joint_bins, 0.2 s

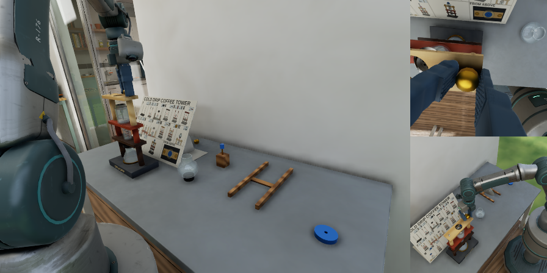R joints -36 22 83 0 74 -121, 492 330 335, 1 0 -100, -39 -92 0, 29. Torso joints 84. Base. Camera -23 -320 423, 79 51 -34, 52 -85 -7

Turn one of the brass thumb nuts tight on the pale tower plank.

126 128 129 127 128 217 57 128 128 128 128
